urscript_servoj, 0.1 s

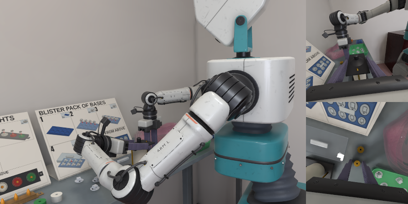R joints 77 29 -84 82 -101 88 -125, 522 -146 21, 0 0 -100, -3 -100 0, 38. L joints 39 26 -34 78 -68 79 -77, 480 15 113, -15 -95 -26, -99 16 0, 72. Torso joints 370. Base. Camera -132 840 439, 54 -83 -15, -84 -54 -4
servoj([1.3434, 0.4989, -1.4649, 1.4250, -1.7665, 1.5387, -2.1890]) # right
rq_move(179) # right
servoj([0.6797, 0.4574, -0.5929, 1.3542, -1.1799, 1.3773, -1.3357]) # left
rq_move(112) # left
set_torso([0.370])
set_base([0.000, 0.000, 0.0000])

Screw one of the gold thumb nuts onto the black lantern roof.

servoj([1.3430, 0.4987, -1.4642, 1.4250, -1.7670, 1.5390, -2.1804]) # right
rq_move(234) # right
rq_move(132) # left
set_base([0.000, 0.000, 0.0004])
